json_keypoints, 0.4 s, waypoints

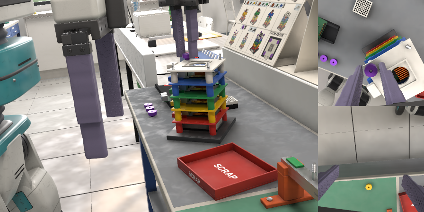R 403 -429 208, 0 0 -100, 0 100 0, 128. L 520 100 194, 0 0 -100, 70 -71 0, 33. Base. Camera 510 -901 379, -7 95 -30, 99 4 -11
{"right": {"points": [403.1, -428.9, 327.9, 403.1, -502.9, 207.9, 403.2, -354.9, 207.8]}, "left": {"points": [520.2, 100.0, 314.1, 538.4, 81.2, 194.0, 501.3, 118.5, 194.1]}, "base": [0.0, 0.0, 0.000]}

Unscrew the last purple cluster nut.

{"left": {"points": [519.2, 99.8, 315.0, 516.3, 73.3, 195.1, 522.5, 125.5, 194.9]}, "base": [0.1, -0.1, 0.000]}
